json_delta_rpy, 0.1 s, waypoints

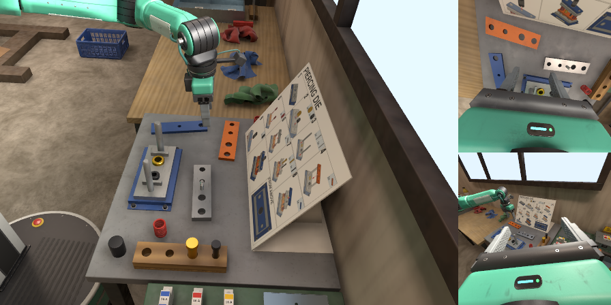R 451 -312 412, 77 62 -15, 63 -77 11, 110. L 682 155 166, 9 1 -100, 11 -99 0, 65. Camera 785 -515 671, -4 72 -69, 99 11 5

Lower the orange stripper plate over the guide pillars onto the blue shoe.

{"right": {"position": {"x": 0.2, "y": 0.0, "z": -0.2}, "rotation": {"roll": 0.0, "pitch": -0.1, "yaw": 0.0}}, "left": {"position": {"x": 19.2, "y": 28.4, "z": -22.7}, "rotation": {"roll": 0.3, "pitch": -1.3, "yaw": 25.1}}}
